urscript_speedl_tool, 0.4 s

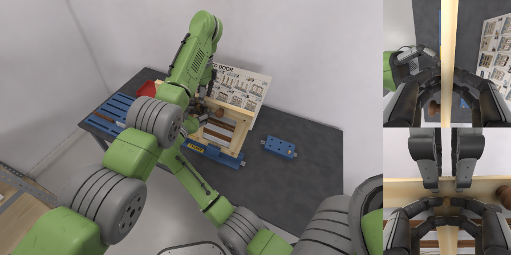R 32 524 515, 45 14 88, 89 0 -46, 8, tips 20 -13 130, 18 12 130, -18 5 128, -18 -6 129. L 38 475 524, 0 100 0, 46 0 89, 15, tips 18 15 145, 18 -16 146, -18 -16 146, -18 15 146. Base. Head -9 52. Camera 1531, 0 79 62, 100 0 0

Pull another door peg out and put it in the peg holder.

speedl(in_tool([-0.004, 0.000, -0.028, 0.00, 0.00, 0.00]), a=5) # right
rq_move(255) # right
set_thumb([0.000, 0.000, 0.000]) # right
set_index([0.000, 0.000, 0.000]) # right
set_middle([0.000, 0.000, 0.000]) # right
set_ring([0.000, 0.000, 0.000]) # right
speedl(in_tool([0.000, 0.000, 0.000, 0.00, 0.00, 0.00]), a=5) # left
rq_move(255) # left
set_thumb([0.000, 0.000, 0.000]) # left
set_index([0.000, 0.000, 0.000]) # left
set_middle([0.000, 0.000, 0.000]) # left
set_ring([0.000, 0.000, 0.000]) # left
set_base([0.000, 0.000, 0.000])
set_head([0.00, 0.00])
